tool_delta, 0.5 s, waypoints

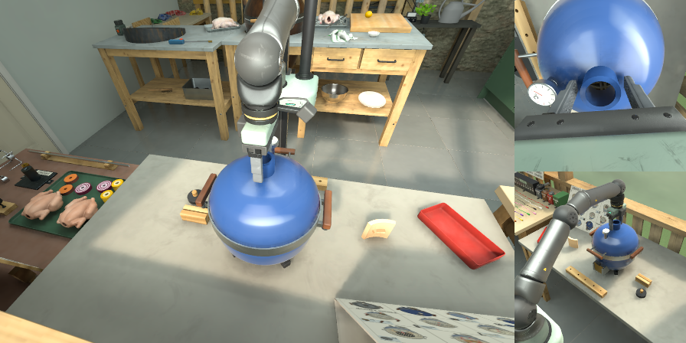R -3 348 398, 0 100 0, -26 0 -97, 72. Base. Camera 644, -3 68 73, 100 4 0

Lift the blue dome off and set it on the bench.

R499500492500500500472
